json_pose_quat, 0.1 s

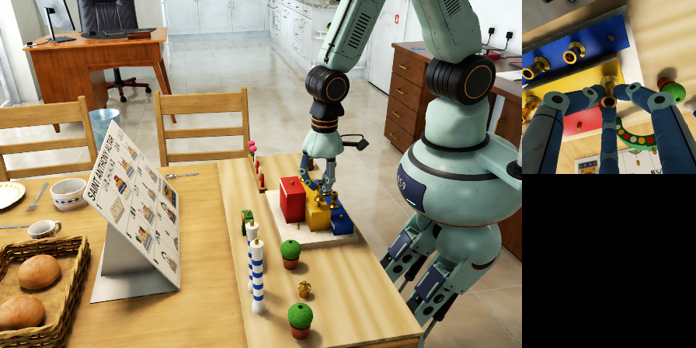R 344 69 154, 1 0 -100, 77 64 1, 12, tips 0 -13 146, 12 7 146, -13 8 146. Base. Camera 636 922 663, -15 -87 -47, -98 18 -2
{"arm": {"position": [0.344, 0.069, 0.154], "rotation": [0.004, 0.426, 0.905, 0.004], "gripper": 0.012, "thumb": [0.000, -0.013, 0.146], "index": [0.012, 0.007, 0.146], "middle": [-0.013, 0.008, 0.146]}, "base": [0.000, 0.000, 0.000]}

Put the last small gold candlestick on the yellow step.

{"arm": {"position": [0.344, 0.067, 0.145], "rotation": [0.000, 0.426, 0.905, -0.003], "gripper": 0.000, "thumb": [0.000, -0.006, 0.143], "index": [0.002, 0.001, 0.140], "middle": [-0.003, 0.002, 0.141]}}
